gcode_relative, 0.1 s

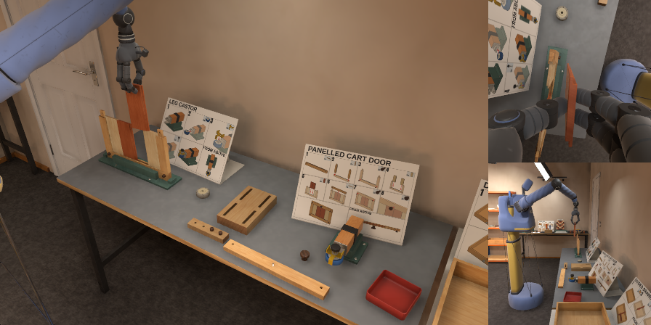R 761 -92 464, -5 -2 -100, -99 -13 5, 3, tips 0 -12 176, 15 13 177, -15 13 178. Base. Camera -260 -1311 1101, 69 48 -54, 56 -83 -2

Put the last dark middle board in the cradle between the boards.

G91 G1 X15.2 Y23.5 Z-1.3 A0.0 B0.1 C4.3 S0.0
